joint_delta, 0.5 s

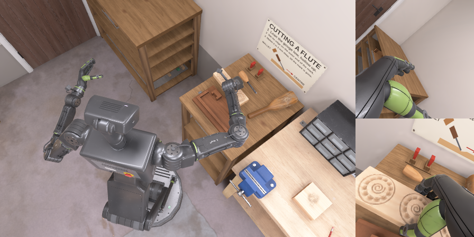R joints 73 56 -81 76 52 -54 76, 630 -408 940, 17 20 -96, 77 -63 0, 63, tips 16 4 125, 20 82 125, 4 82 125, -13 81 122, -27 86 110. L joints -22 37 23 124 59 -13 74, 458 343 1097, 71 -71 5, -70 -71 -10, 96, tips 15 12 123, 21 -106 124, 4 -106 125, -13 -107 122, -28 -104 102. Torso joints 461. Base. Camera -244 -344 2278, 40 13 -91, 26 -97 -2

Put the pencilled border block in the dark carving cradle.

R488639484765453448607485t501558482i499468492m501483495r500491499l500502499 L500500499499500501499500
